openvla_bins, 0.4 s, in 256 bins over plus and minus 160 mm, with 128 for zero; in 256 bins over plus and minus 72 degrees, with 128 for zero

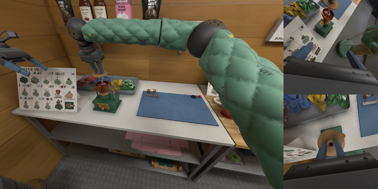R -254 -140 561, 5 64 76, 98 10 -14, 27. L -522 -119 468, 69 57 45, 21 43 -88, 110. Camera 487, 1 -82 -58

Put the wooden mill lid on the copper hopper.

128 156 148 128 128 128 35 128 128 128 128 128 128 255
